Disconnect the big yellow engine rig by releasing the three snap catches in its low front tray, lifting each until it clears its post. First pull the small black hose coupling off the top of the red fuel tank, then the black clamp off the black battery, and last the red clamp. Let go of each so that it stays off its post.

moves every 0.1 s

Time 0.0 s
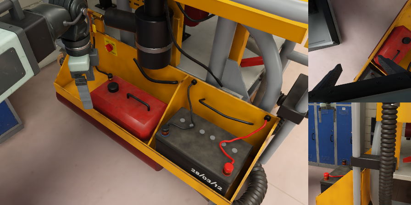C546 R453634387501600501488499599110e442567364

hold
R500501500
R500504500e500505500
R500509500e500509500
R500514500e500514500
R500518500e500518500
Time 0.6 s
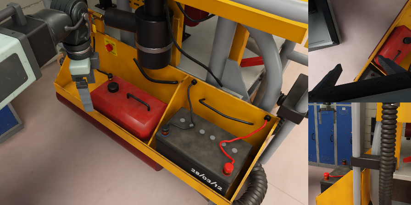C546 R453637387501600501488499599110e442571364

R500522500e500520500
R500525500e500521500
R500529500e500522500
R500528500e500521500
R500527500e500521500
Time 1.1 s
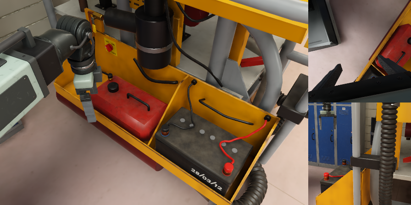C546 R453650387501600501488499599110e442583364

R500528500e500522500
R500528500e500521500
R500528500e500522500
R500528500e500521500
R500528500e500522500
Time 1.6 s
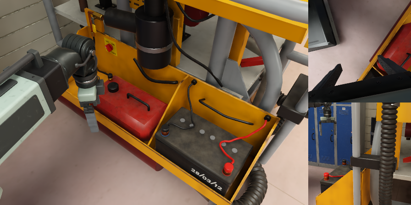C546 R453661387501600501488499599110e442596364

R500528500e500522500
R500527500e500521500
R500529500e500521500
R500529500e500522500
R500528500e500522500
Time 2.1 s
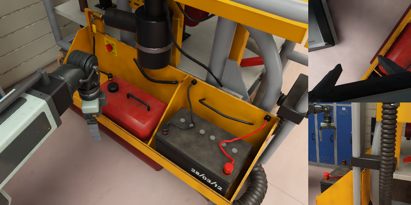C546 R453675387501600501488499599110e442608364

R500529500e500522500
R500529500e500522500
R500528500e500521500
R500528500e500521500
R500528500e500521500
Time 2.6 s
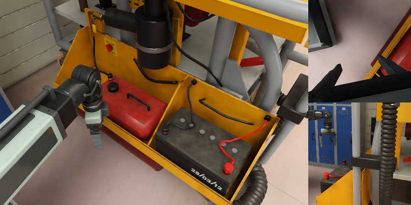C546 R453688387501600501488499599110e442621364

R500528500e500521500
R500527500e500521500
R500524500e500521500
R500519500e500519500
R500511500e500512500
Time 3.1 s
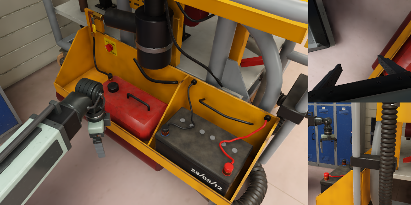C546 R453699387501600501488499599110e442633364

R500504500e500504500
hold
hold
R500500502500500500460
R503500511503498499500
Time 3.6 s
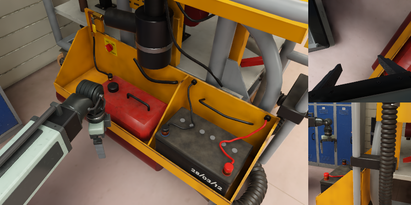C546 R453701388501600501488499599110e442634364

R507499522506495497500
R511498535509492495500
R513497546512490494500
R513495550513489494500
R511493552513488494500
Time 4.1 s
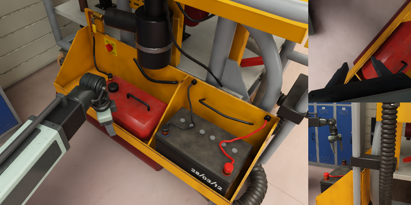C546 R458699408507598518473484595070e444634372

R509492553513486493500
R507491552512485493500
R505491551510485494500
R502491550508484494500
R499493546505483494500
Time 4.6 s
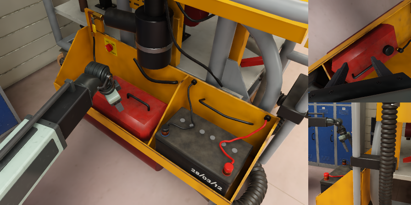C546 R461695439510591540442472577070e445634387

R496495542503482494500
R494497538502482495500
R493499537501482495500
R493500536500482495500
R492499535500482495500
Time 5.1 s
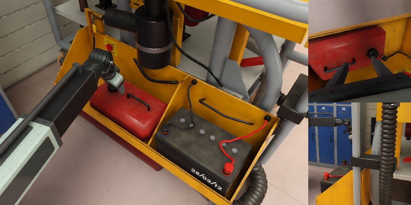C546 R457694460504590543417479552070e446634405

R492499535500482495500
R491499534500482495500
R490499535500482495500
R490499535500482495500
R490499534500482495500
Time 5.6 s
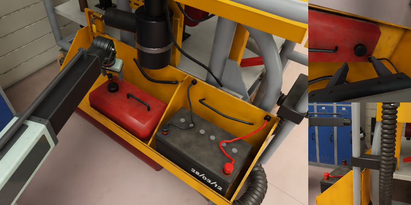C546 R452694479498590543403488520070e446634424

R489499534501482495500
R488499534501482495500
R489499534501483495500
R490498530501485496500
R490499526501486497500
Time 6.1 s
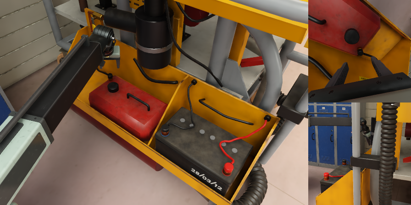C546 R447694495493590543400497491070e445634442

R492500519501489497500
R495500512501494498500
R498499505501497499500
hold
hold
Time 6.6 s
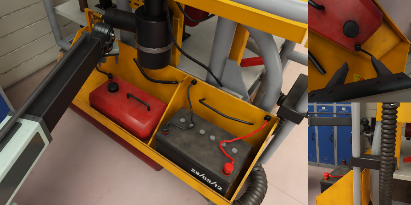C546 R444694501491590543402500479070e444634448

hold
R500500500
R500504500e501505500
R500512500e501512500
R500519500e500519501
R500525500e500521503
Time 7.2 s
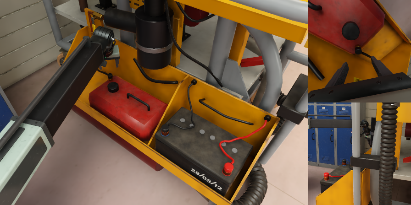C546 R444699501491590543402500479070e444638448

R500529500e500522506
R500527500e500522504
R500526500e500521502
R501525500e501521501
R500525500e501521501
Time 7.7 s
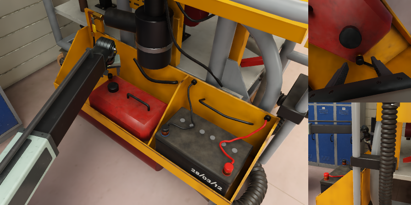C546 R444712501491591541402500479070e444651449

R500521500e501521498
R500514500e501516497
hold
hold
hold
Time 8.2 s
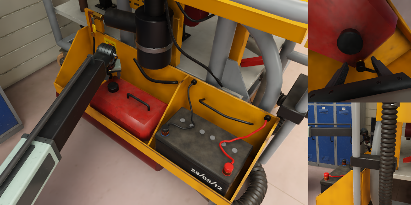C546 R444718501491590543402500479070e444658448

hold
R499500498500500500460
R498500496500500500460
R499500497500500500460
R500500499500500500460
R500500500500500500469
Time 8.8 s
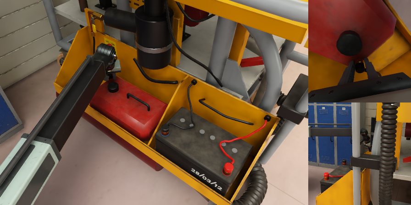C546 R444718500491590543402500479030e443657447

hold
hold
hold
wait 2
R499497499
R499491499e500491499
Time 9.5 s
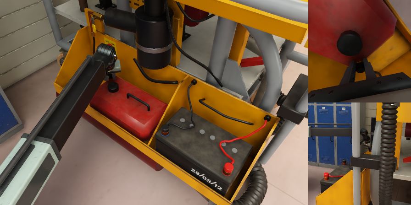C546 R444718500491590543402500479025e443657447

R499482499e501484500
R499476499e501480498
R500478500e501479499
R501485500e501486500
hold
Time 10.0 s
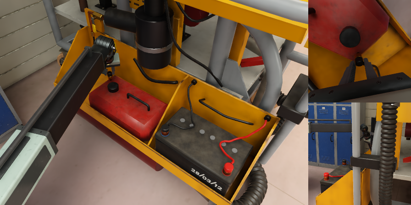C546 R444708500491590543402500479027e443648447

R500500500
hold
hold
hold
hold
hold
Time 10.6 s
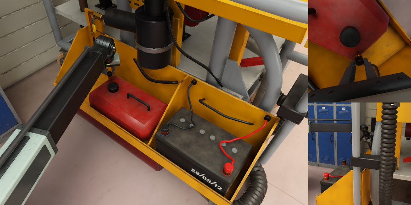C546 R444708500491590543402500479026e443648447

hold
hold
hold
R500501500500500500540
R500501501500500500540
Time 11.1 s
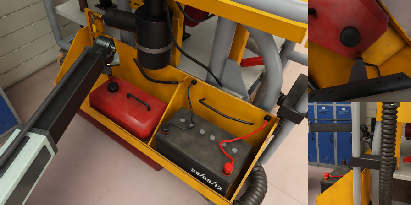C546 R444708500491590543402500479000e443648447

R500501501499500500540
R500501500499500500540
R500500500500500500540
R500499500500500500530
hold
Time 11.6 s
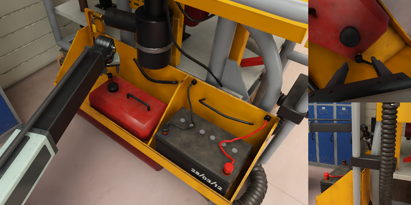C546 R444708500491590543402500479070e443648447

hold
R500501500
R500506500e501507500
R500514500e500515500
R500521500e500520500
R500521500e500522499
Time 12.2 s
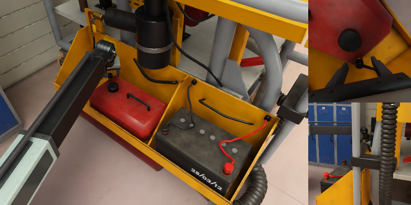C546 R444715500491590543402500479070e443653447

R500515500e500516499
R500507500e501508499
hold
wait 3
R500500500500500500460
R500500500500500500460
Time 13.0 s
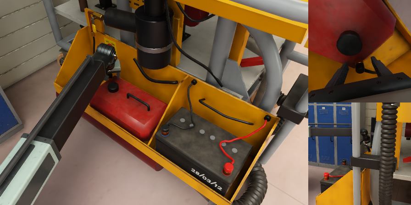C546 R444718500491590543402500479070e443657447

R500500500500500500460
hold
R500500500500500500460
R500500500500500500470
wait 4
R499497500
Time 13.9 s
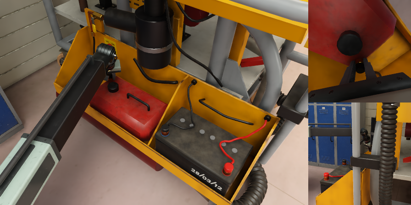C546 R444718500491590543402500479025e443657447

R499491500e500491499
R499482500e500484499
R499477499e501480498
R500480499e501481498
R501486500e501487499
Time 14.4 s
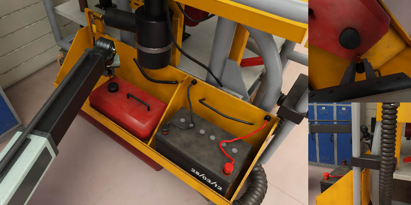C546 R443709500491590542402500479025e443649447

hold
hold
hold
R500499500501501501500
hold
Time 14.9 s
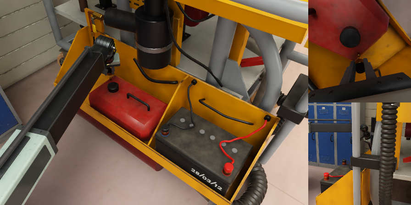C546 R444708500491590543402500480025e443648447

R497499502501501500500
R491499506501504500500
R484498510502509501500
R477497514503513501500
R472496516504515500500
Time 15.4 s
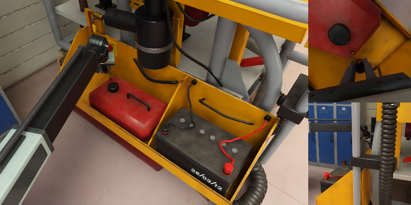C546 R437708504496589545400500492025e435648449

R470496518504517500500
R471496518504516500500
R475496517504514500500
R480496513504512501500
R486496510503509500500
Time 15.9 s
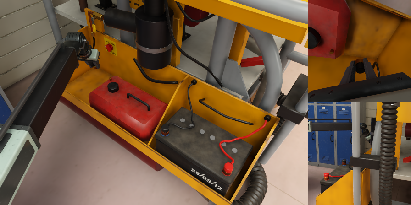C546 R423707512509587548402500519025e415648455

R491497507503505500500
hold
hold
hold
hold
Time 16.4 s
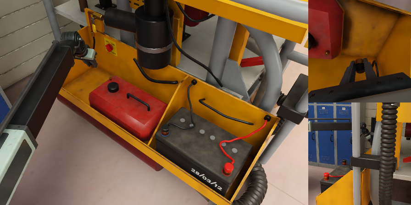C546 R421706513511587548403500523025e411648456

R501501501
R501506501e500508498
R500513501e500515499
R500520501e501519501
R501526501e501522503
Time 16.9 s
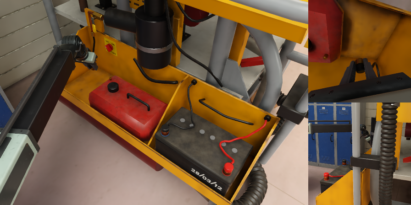C546 R421712513511587549403500523025e411654456

R501526501e502522504
R501525501e501521502
R501525501e501521502
R500525501e501521502
R500525500e501521501
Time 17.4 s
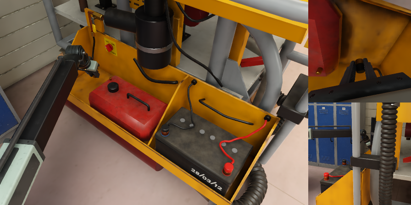C546 R421724513511587548403499523025e411666456

R501524500e501521500
R501525501e501521502
R501525500e501521502
R501522500e500521499
R500517500e499518498
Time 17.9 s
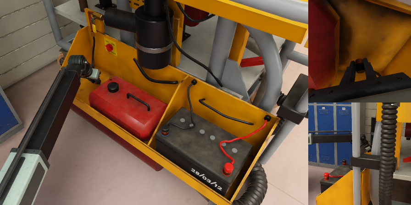C546 R421737514511586550403499523025e411679455

hold
hold
hold
hold
hold
R501502500499500500530
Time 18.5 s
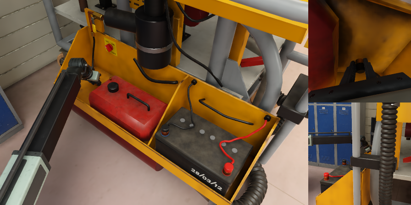C546 R421738514511586550403499523025e411681455

hold
R500501500
hold
hold
hold
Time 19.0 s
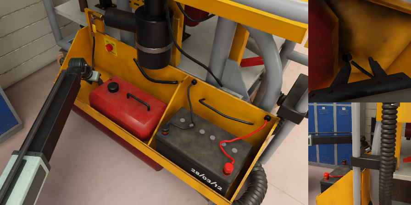C546 R421739514511586550403499523055e411681455

hold
hold
R501498500
R500494500e501494501
R500487500e501488500
R500481500e500482500
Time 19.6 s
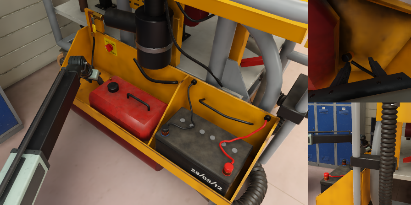C546 R421735514511586549403499523055e411678455

R500476500e500479498
R500471500e499478495
R500472500e499478496
R500475500498500500500e499479499
R500474500e499479500
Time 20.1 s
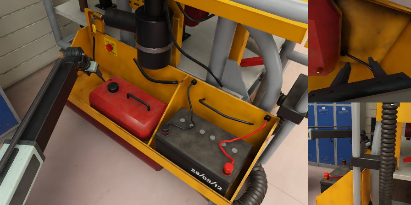C546 R421722514512585551403499523055e411666455

R500473500e500479498
R500473500e500478498
R500475500e500479499
R500474500e500478500
R500474500e500478499
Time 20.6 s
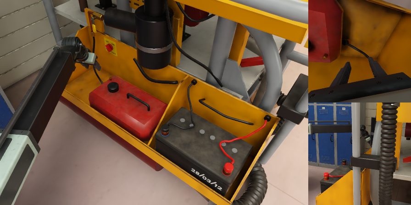C546 R421710514512585551403499523055e411654454

R500476500e500479500
R500480500e501479503
R500486500e501484503
hold
hold
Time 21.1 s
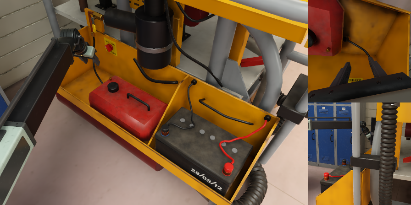C546 R421702514511586549403499523055e411644456

hold
hold
R501500499500500500511
R506500491
R513500482500501500500
R521499471500503500500
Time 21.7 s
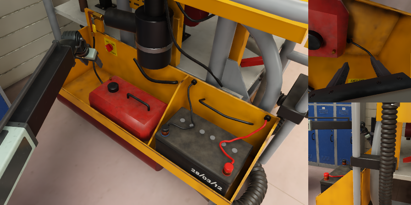C546 R424703510512586549403499524066e413645452

R527500463500505500500
R529500459499505500500
R530501457499506500500
R531500456499507500500
R532500457499507500500
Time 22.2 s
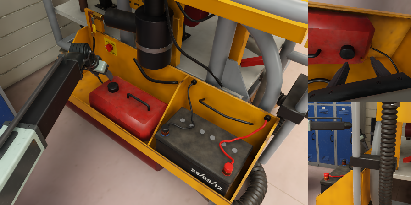C546 R442703485517586547406499535066e425645430

R530501458499508500500
R531501456499509500500
R531501456498508500500
R532502457498508500500
R531502457498509501500
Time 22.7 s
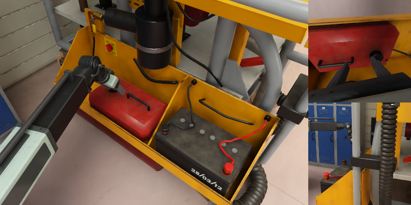C546 R459703461524587543413499549066e436645410

R531502456498509501500
R531502456498509500500
R531502456498509501500
R530503457498508501500
R530503457497508501500
